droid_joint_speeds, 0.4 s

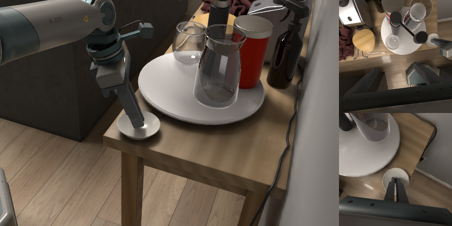R joints 85 2 -99 79 69 -69 62, 686 128 30, 32 13 -94, 35 -94 -1, 6. L joints 114 56 -102 90 103 -98 34, 614 421 272, 0 0 -100, 0 -100 0, 128. Torso joints 603. Camera 939 -506 587, -22 76 -62, 94 33 7

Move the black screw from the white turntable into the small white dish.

[-0.02, 0.00, -0.01, 0.00, -0.02, 0.01, 0.01, 1.00, 0.00, 0.00, 0.00, 0.00, 0.00, 0.00, 0.00, 0.00, 0.000]
